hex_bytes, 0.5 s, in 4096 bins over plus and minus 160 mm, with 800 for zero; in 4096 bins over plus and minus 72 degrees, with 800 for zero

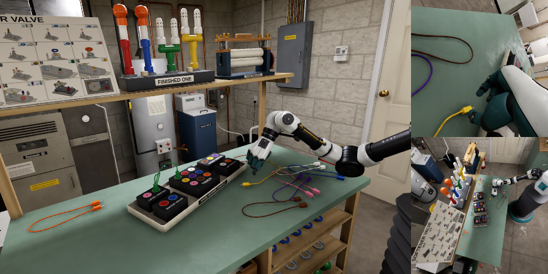R 189 456 871, -21 95 21, -59 5 -81, 15, tips 15 25 124, 15 69 126, 7 43 74, -10 41 66, -21 39 59. Base. Camera 547, -2 32 95, 100 6 0

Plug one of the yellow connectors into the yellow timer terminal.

7FF7C380C7F9803802D7680080080080080080080080080080080080080080080081884B7ED
